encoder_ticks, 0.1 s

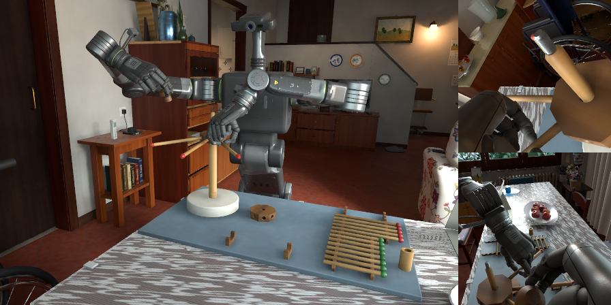R joints 99 44 -69 64 136 -94 -13, 489 -202 409, -51 40 -76, 53 84 8, 30, tips 15 25 124, 23 69 125, 6 69 125, -10 43 56, -22 42 51. L joints 95 28 -83 101 78 -64 23, 489 -10 247, 2 2 -100, -61 79 0, 1, tips 18 -35 106, 19 -57 108, 6 -45 63, -10 -43 56, -22 -40 52. Torso joints 271. Base. Camera 1423 279 476, -93 -27 -24, -28 96 1
3173,2554,1263,2772,3601,979,1900,30,15,25,124,23,69,125,6,69,125,-10,43,56,-22,42,51,3132,2367,1106,3195,2939,1322,2306,1,18,-35,106,19,-57,108,6,-45,63,-10,-43,56,-22,-40,52,271,0,0,2048

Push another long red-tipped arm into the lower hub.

3173,2554,1263,2772,3601,978,1900,15,16,37,122,22,64,123,6,63,123,-10,43,56,-22,42,51,3132,2368,1106,3196,2938,1322,2307,6,18,-32,107,18,-61,108,6,-44,63,-10,-43,56,-21,-40,53,271,0,0,2048
